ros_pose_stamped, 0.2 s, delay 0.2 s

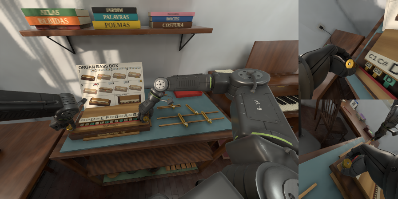R 451 -163 96, 0 -1 -100, -10 100 -1, 28, tips 12 20 104, 20 60 105, 6 61 106, -8 34 47, -18 35 43. L 554 204 99, 0 0 -100, -56 -83 0, 27, tips 15 -21 104, 20 -60 105, 5 -61 105, -8 -35 47, -18 -35 43. Base. Head -24 40. Camera 132 -37 520, 70 -31 -64, -41 -91 0
right_pose: {position: {x: 0.4511, y: -0.1630, z: 0.0956}, orientation: {x: 0.048, y: -0.999, z: 0.007, w: 0.000}}
right_gripper: {position: 0.0275}
right_thumb: {thumb_x: 0.0122, thumb_y: 0.0202, thumb_z: 0.1045}
right_index: {index_x: 0.0203, index_y: 0.0600, index_z: 0.1052}
right_middle: {middle_x: 0.0058, middle_y: 0.0606, middle_z: 0.1056}
right_ring: {ring_x: -0.0083, ring_y: 0.0345, ring_z: 0.0473}
right_little: {little_x: -0.0182, little_y: 0.0348, little_z: 0.0429}
left_pose: {position: {x: 0.5535, y: 0.2038, z: 0.0992}, orientation: {x: -0.956, y: 0.294, z: 0.001, w: 0.001}}
left_gripper: {position: 0.0269}
left_thumb: {thumb_x: 0.0150, thumb_y: -0.0208, thumb_z: 0.1043}
left_index: {index_x: 0.0204, index_y: -0.0600, index_z: 0.1050}
left_middle: {middle_x: 0.0051, middle_y: -0.0607, middle_z: 0.1048}
left_ring: {ring_x: -0.0079, ring_y: -0.0348, ring_z: 0.0473}
left_little: {little_x: -0.0183, little_y: -0.0350, little_z: 0.0426}
base: {forward: 0.0000, left: 0.0000, turn_left: 0.000}
head: {pan: -0.418, tilt: 0.697}

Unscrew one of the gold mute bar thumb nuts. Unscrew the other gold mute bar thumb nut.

right_pose: {position: {x: 0.4494, y: -0.1608, z: 0.0961}, orientation: {x: -0.406, y: -0.914, z: 0.006, w: 0.006}}
right_gripper: {position: 0.0334}
right_thumb: {thumb_x: 0.0121, thumb_y: 0.0163, thumb_z: 0.1044}
right_index: {index_x: 0.0202, index_y: 0.0631, index_z: 0.1050}
right_middle: {middle_x: 0.0059, middle_y: 0.0630, middle_z: 0.1055}
right_ring: {ring_x: -0.0083, ring_y: 0.0345, ring_z: 0.0483}
right_little: {little_x: -0.0182, little_y: 0.0348, little_z: 0.0439}
left_pose: {position: {x: 0.5539, y: 0.2044, z: 0.0988}, orientation: {x: -0.731, y: 0.682, z: 0.003, w: 0.000}}
left_gripper: {position: 0.0305}
left_thumb: {thumb_x: 0.0141, thumb_y: -0.0182, thumb_z: 0.1043}
left_index: {index_x: 0.0204, index_y: -0.0619, index_z: 0.1049}
left_middle: {middle_x: 0.0051, middle_y: -0.0617, middle_z: 0.1048}
left_ring: {ring_x: -0.0080, ring_y: -0.0343, ring_z: 0.0472}
left_little: {little_x: -0.0178, little_y: -0.0342, little_z: 0.0432}
base: {forward: 0.0002, left: 0.0001, turn_left: 0.000}
head: {pan: -0.416, tilt: 0.697}
